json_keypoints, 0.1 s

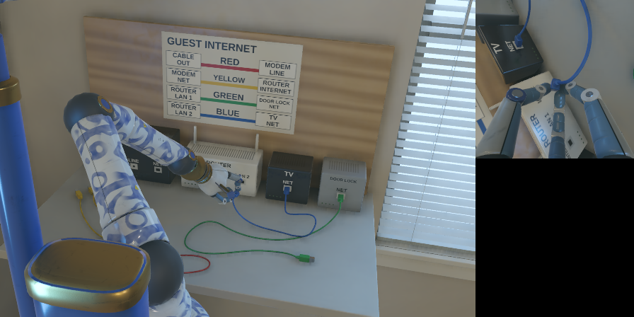R 647 -48 68, 61 -44 -65, -6 80 -60, 8, tips 0 -15 147, 12 6 146, 2 8 140. Base. Camera -609 -237 848, 87 12 -47, 16 -99 4
{"arm": {"points": [573.3, 5.0, 146.1, 647.7, -59.4, 76.0, 646.1, -36.9, 59.3], "thumb": [0.0, -14.6, 146.7], "index": [11.8, 5.9, 146.5], "middle": [2.1, 8.1, 140.2]}, "base": [0.0, 0.0, 0.000]}

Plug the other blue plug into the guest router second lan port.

{"arm": {"points": [570.8, -20.7, 152.4, 646.9, -59.4, 67.6, 645.8, -40.7, 60.4], "thumb": [-1.0, 1.4, 138.0], "index": [-5.3, -6.9, 134.5], "middle": [6.0, -1.9, 135.3]}}
